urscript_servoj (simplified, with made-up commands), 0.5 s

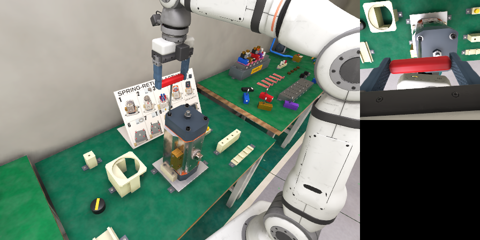R joints -14 6 85 0 89 4, 498 110 1163, 0 0 -100, 18 -98 0, 89. Torso joints 393. Base. Camera 59 390 1451, 61 -46 -65, -54 -84 8
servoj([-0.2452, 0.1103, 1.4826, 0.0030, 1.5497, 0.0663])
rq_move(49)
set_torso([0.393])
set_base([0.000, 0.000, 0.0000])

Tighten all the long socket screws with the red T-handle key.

servoj([-0.2482, 0.0955, 1.4910, -0.0019, 1.5373, 0.0693])
rq_move(72)
